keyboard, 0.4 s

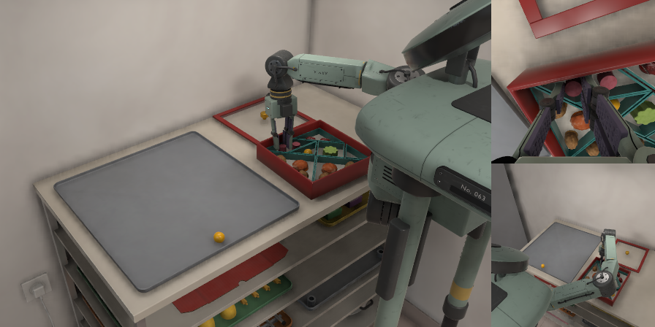R 105 818 1344, 5 99 -12, 93 0 37, 23. Base. Camera 868, 0 55 83, 100 1 0

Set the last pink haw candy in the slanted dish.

> f5 z15
